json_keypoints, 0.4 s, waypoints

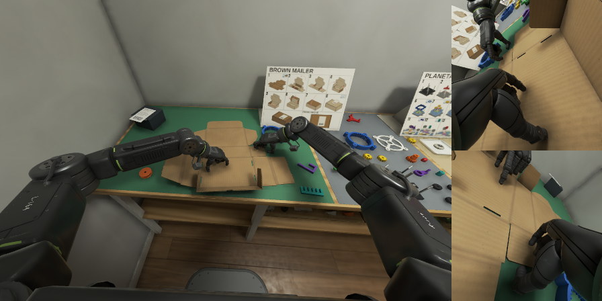R 617 -152 3, 4 13 -99, 26 95 14, 25, tips 13 14 90, 13 66 92, 5 37 63, -8 34 56, -18 33 50. L 510 51 13, 1 0 -100, -42 91 0, 49, tips 13 2 104, 13 -82 105, 5 -37 62, -9 -33 56, -18 -32 50. Base. Head 2 47. Camera 128 4 527, 68 2 -73, 4 -100 0
{"right": {"points": [612.4, -168.4, 122.3, 611.3, -173.9, 0.3, 623.1, -131.1, 6.5], "thumb": [13.3, 13.7, 90.3], "index": [13.3, 65.6, 91.6], "middle": [4.8, 36.7, 62.7], "ring": [-8.1, 34.0, 55.8], "little": [-17.6, 32.6, 50.1]}, "left": {"points": [509.1, 50.4, 133.1, 495.5, 81.8, 13.0, 524.4, 19.5, 13.1], "thumb": [13.1, 2.1, 103.7], "index": [12.7, -81.6, 104.6], "middle": [5.2, -36.7, 62.4], "ring": [-8.5, -33.5, 55.8], "little": [-18.3, -32.3, 49.8]}, "base": [0.0, 0.0, 0.000], "head": [0.036, 0.822]}

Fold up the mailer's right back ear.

{"right": {"points": [613.3, -157.7, 117.5, 611.5, -164.0, -4.5, 624.0, -120.5, 1.6], "index": [13.1, 65.0, 91.6], "ring": [-8.1, 34.1, 56.0], "little": [-17.9, 32.6, 50.8]}, "left": {"points": [508.6, 50.2, 116.5, 497.2, 75.1, -3.5, 519.9, 25.7, -3.6], "thumb": [11.5, -5.4, 103.7], "index": [14.6, -80.6, 104.6], "middle": [4.4, -36.6, 62.4], "ring": [-8.6, -33.0, 55.4], "little": [-18.1, -32.3, 49.8]}, "base": [0.0, -0.1, -0.001]}
